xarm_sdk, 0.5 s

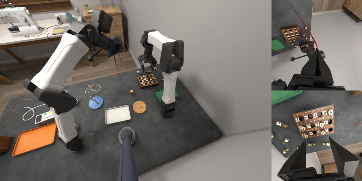R 397 -293 121, 0 2 -100, 6 100 2, 75. L 415 -61 308, 50 -54 -67, 81 1 59, 0. Camera -92 -23 634, 53 -18 -83, -32 -95 0
right.set_servo_cartesian([397.5, -293.2, 120.7, 179.0, -0.1, 176.7])
right.set_gripper_position(850)
left.set_servo_cartesian([414.6, -60.8, 308.0, 138.7, 26.4, 69.5])
left.set_gripper_position(4)

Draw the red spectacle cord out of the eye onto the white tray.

left.set_servo_cartesian([414.7, -60.8, 307.8, 138.8, 26.4, 69.5])
left.set_gripper_position(0)
